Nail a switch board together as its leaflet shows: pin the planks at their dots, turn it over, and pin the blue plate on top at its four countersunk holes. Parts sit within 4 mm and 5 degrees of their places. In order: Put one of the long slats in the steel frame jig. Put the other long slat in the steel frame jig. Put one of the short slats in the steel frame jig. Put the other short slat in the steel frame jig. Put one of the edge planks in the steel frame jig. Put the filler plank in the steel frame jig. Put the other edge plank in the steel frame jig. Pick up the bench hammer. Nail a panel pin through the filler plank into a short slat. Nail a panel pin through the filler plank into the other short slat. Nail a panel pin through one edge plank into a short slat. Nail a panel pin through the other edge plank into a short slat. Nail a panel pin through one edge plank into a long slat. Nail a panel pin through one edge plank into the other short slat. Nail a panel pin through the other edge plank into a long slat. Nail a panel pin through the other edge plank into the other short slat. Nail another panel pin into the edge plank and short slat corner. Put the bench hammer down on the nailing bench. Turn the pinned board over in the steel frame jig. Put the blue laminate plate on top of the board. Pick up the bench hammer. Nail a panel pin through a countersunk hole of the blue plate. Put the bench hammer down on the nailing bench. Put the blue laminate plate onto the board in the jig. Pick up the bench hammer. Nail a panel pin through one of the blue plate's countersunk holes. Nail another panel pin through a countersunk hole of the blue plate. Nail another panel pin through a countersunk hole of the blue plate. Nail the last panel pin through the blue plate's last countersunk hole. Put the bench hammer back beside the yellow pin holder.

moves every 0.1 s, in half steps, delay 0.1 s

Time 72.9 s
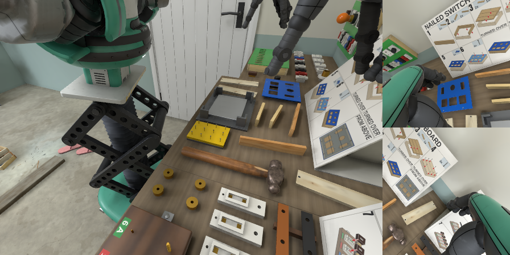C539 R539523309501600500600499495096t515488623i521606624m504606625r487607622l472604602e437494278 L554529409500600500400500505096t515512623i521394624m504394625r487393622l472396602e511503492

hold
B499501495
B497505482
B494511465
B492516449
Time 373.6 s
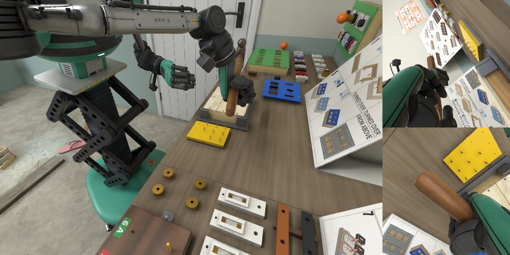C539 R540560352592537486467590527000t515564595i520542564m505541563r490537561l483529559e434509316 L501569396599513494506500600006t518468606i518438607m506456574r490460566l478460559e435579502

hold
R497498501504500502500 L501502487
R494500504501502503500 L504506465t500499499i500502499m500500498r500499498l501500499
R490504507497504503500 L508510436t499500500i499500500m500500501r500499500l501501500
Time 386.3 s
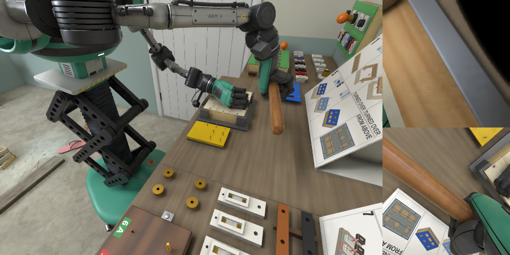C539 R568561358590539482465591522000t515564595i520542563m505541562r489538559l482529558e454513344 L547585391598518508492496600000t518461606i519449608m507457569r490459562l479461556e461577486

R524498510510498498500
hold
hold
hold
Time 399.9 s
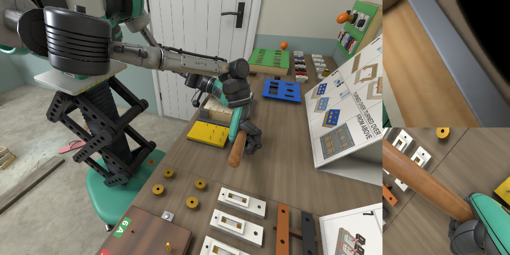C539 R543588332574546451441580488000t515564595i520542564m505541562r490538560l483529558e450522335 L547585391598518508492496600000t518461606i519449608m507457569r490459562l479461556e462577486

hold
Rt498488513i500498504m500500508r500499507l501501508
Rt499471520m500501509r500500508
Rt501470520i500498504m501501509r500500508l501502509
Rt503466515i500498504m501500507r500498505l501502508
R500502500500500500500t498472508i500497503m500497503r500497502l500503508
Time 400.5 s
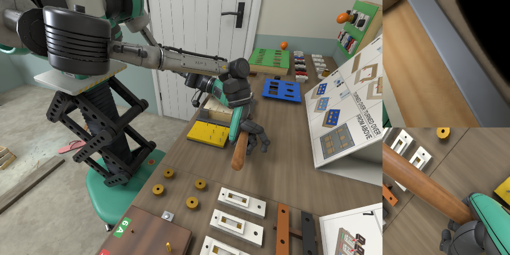C539 R543588332573547451441580488000t515538615i520540568m506542571r491538568l482530568e450522335 L547585391598518508492496600000t518461606i519449608m507457569r490459562l479461556e462577486

Rt493480504i500497502m500496501r500496501l500501506
Rt493490501i499497502m500495501r500496501l500499503
Rt495497500i499497502m500496502r500497502l501495499
Rt498499500i499497502r500498502l502495498
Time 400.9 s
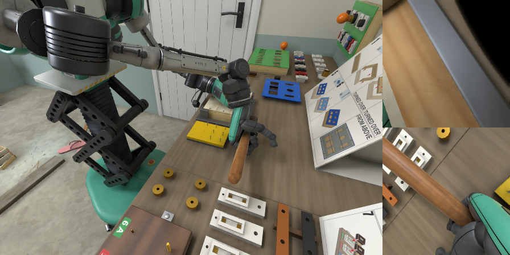C539 R543588332574546451442580488007t509514621i520536572m506537574r491533570l481530575e450522335 L547585391598518508492496600000t518461606i519449608m507457569r490459562l479461556e462577486

Ri499497503l503498497
Rt501499500i499498503l503500497
Rt502499500i500499504l502502496
Ri501501503
R500498500i502502501l502502498
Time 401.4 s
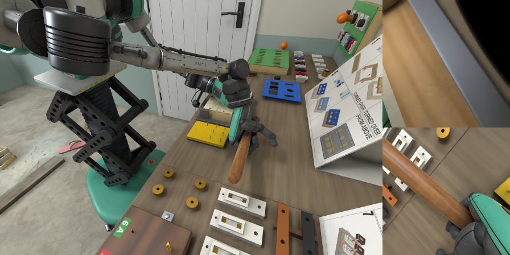C539 R543588332574546451441580488006t509513621i519533577m506535576r491532572l482528571e450522335 L547585391598518508492496600000t518461606i519449608m507457569r490459562l479461556e462577486

R494494489i502503498l502502500
R489488475i501502497l503501502
R485484465i499501496l503500503
R485482460i498500495l504499502
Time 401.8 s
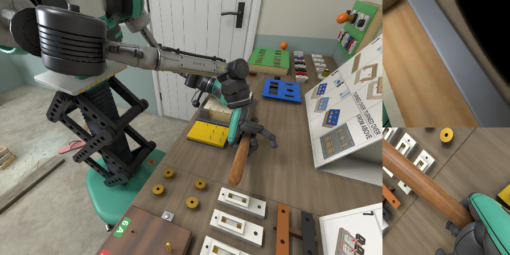C539 R541587329574546451441580488007t510513621i521536575m506535576r491532573l482529572e449521333 L547585391598518508492496600000t518461606i519449608m507457569r490459562l479461556e462577486

R484480462i499499499l504499501
R484482462l505499500
R485482465t505503501i500499503l505499498
R483480464l505499497e479482473
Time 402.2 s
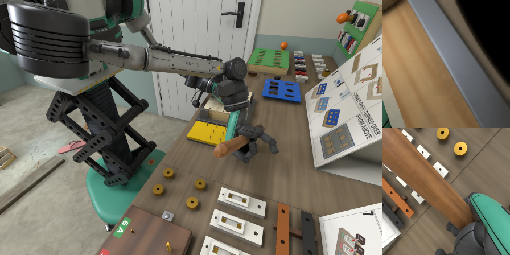C539 R538584321574546450442580487007t510513621i519535573m506535576r491532574l483528574e444519327 L547585391598518508492496600000t518461606i519449608m507457569r490459562l479461556e462577486

R483478464l504500495e479480473
R484480462t504501500l503500495
R483484464t504500500l502501495
R485482465504500500500l501501496
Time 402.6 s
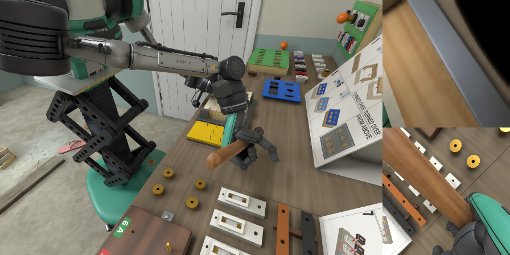C539 R535580313574546450442580487004t516515622i519534575m506535576r491532573l483528571e440516322 L547585391598518508492496600000t518461606i519449608m507457569r490459562l479461556e462577486

R485482465
R487484470504502502500
R490490483
R496496494504500502500t509499500l504500503
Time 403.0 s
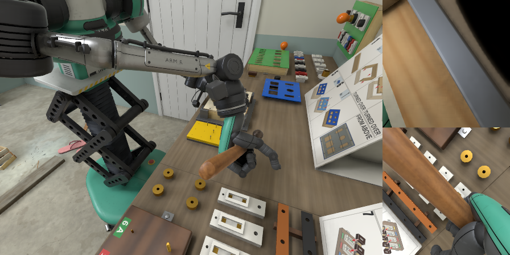C539 R532577307574546450442580488004t518515622i519534575m506535576r491532572l482529570e436515317 L547585391598518508492496600000t518461606i519449608m507457569r490459562l479461556e462577486

Rt513499500l505500503
Rt514498499l505500502
Rt507496499l506500502
Rt498497500l505500501
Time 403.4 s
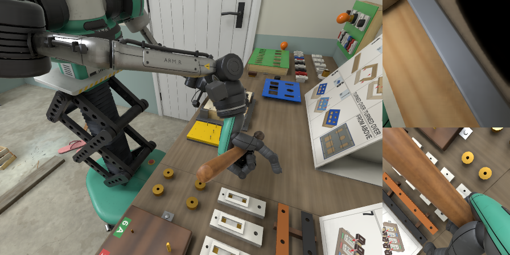C539 R532577306574546451442580488006t531513621i519534575m506535576r491532574l483528573e435514317 L547585391598518508492496600000t518461606i519449608m507457569r490459562l479461556e462577486

R501498503502500501500t489500501l504500499
R505502502496496500500l501501497
R513510501487490499500t492499501l500501497
R519518502481486498500t495498500l500501497
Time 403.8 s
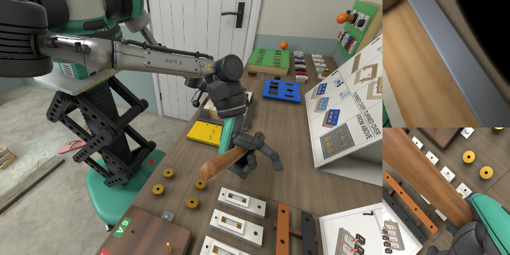C539 R532578307575545451442580485008t522512622i519534575m506535576r491532573l483528573e436515317 L547585391598518508492496600000t518461606i519449608m507457569r490459562l479461556e462577486

R521518503479482497500l501500497
R520514504479482497500l503499497
R519506506478482499500l506498498
R518498510478482501500
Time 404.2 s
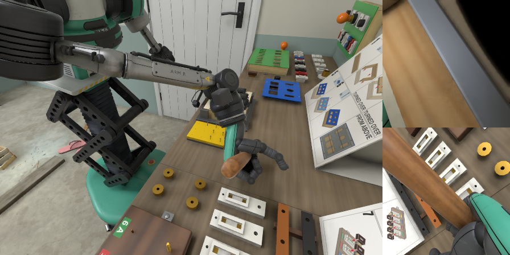C539 R537581307581535453446577465010t518510622i519534575m506535576r491532573l482528571e438517320 L547585391598518508492496600000t518461606i519449608m507457569r490459562l479461556e462577486

R516494514476482505500t499499500l504501503
R515490515476482505500t497500500l503502504
R515488515476482505500t495501500l502503505
R516488514477482503500t494502500l502503504e514492513
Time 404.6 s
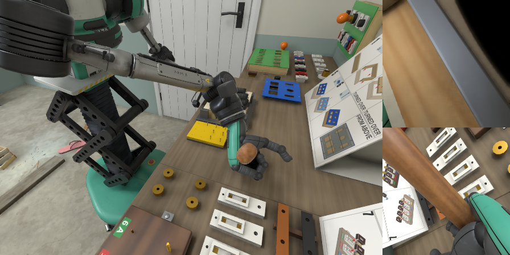C539 R541579310586530458450568446010t516509622i519534575m506535576r491532574l483528573e441517322 L547585391598518508492496600000t518461606i519449608m507457569r490459562l479461556e462577486

R516488514477482503500t495503500l502502501e515488515
R516488514472480503500l503500498e513490515
R513486515472480503500t498502500l503500497e510494511
R510490517473482501500t498501500
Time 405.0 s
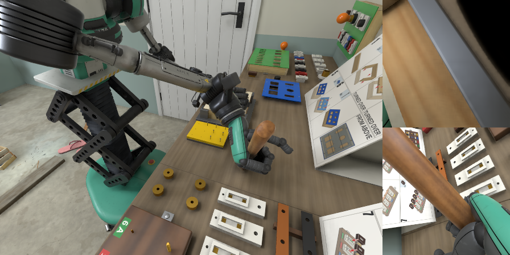C539 R544576313590525465457555429007t511512622i519534575m506535576r491532574l483529575e443515325 L547585391598518508492496600000t518461606i519449608m507457569r490459562l479461556e461577486

R508492521475482498500l503500498
R506494522475482498500t498501500
R505494524476482496500
R505494524476480496500t498501500e502508501
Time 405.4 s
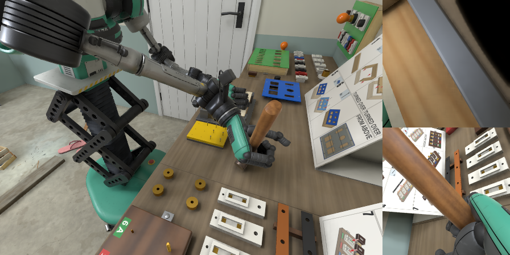C539 R546574317594519472466541415007t509513622i519534575m506535576r491532573l483529574e445514327 L547585391598518508492496600000t518461606i519449608m507457569r490459562l479461556e461577486

R504496526476480496500e497518497
R505496524476482496500t499501500e497518497
R505496524476482496500t499501500e498516499
R505496524476480496500e495518496
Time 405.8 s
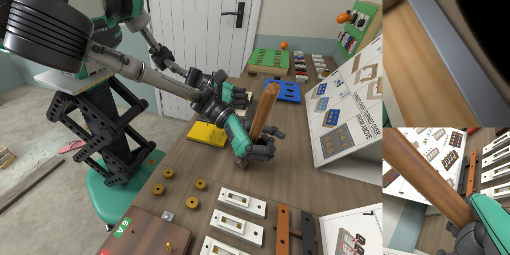C539 R547573323597512481478527406006t507513622i519534575m506535576r491532573l483528574e445517327 L547585391598518508492496600000t518461606i519449608m507457569r490459562l479461556e462577486

R504496521476482496500e493514495
R504498517480486496500t499501500e501508503
R503496512486488498500e502500501
R503486503
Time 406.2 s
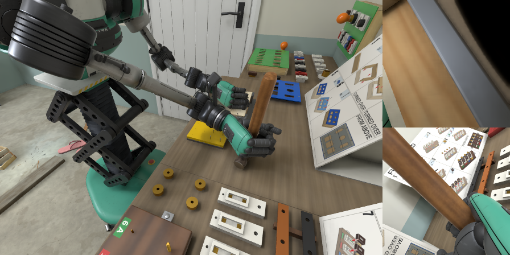C539 R548572328599508491490512401006t506514622i519534575m506535576r491532573l483528574e445519327 L547585391598518508492496600000t518461606i519449608m507457569r490459562l479461556e462577486

R500476496
R501466494
R501468494
R502466495
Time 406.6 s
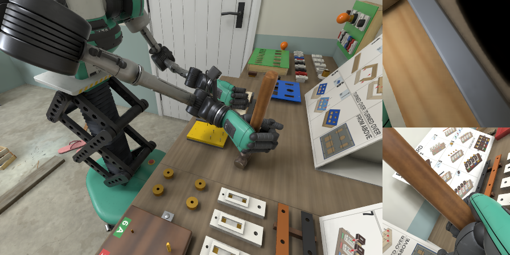C539 R549567327599508492491510401005t506514622i519534575m506535576r491532573l483528574e444517326 L547585391598518508492496600000t518461606i519449608m507457569r490459562l479461556e462577486

R502468495500500500500
R502470496
R502474496
R501482498
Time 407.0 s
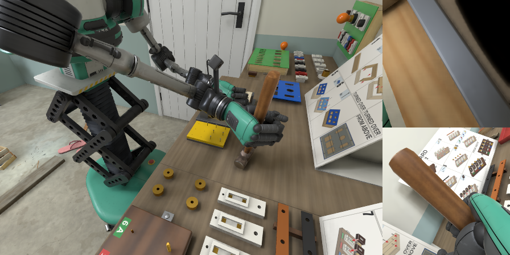C539 R549561326599507492491510401005t506514622i519534575m506535576r491532573l483528574e443513324 L547585391598518508492496600000t518461606i519449608m507457569r490459562l479461556e462577486

hold
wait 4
R501502498
hold
hold
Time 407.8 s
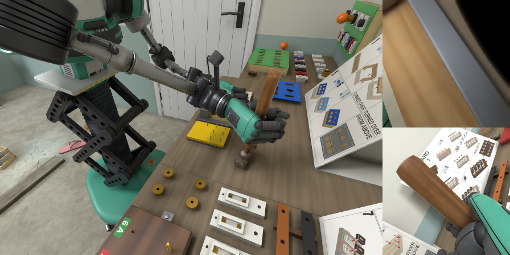C539 R549559326599507492491510401005t506514622i519534575m506535576r491532573l483528574e442512324 L547585391598518508492496600000t518461606i519449608m507457569r490459562l479461556e462577486

hold
Rt504491502i500498504m500500506r500500506l500504505
Rt502490501
Rt502491501i500499504m500499506r500499505
Rt504497500i500499504m500499504r500499504l501502501
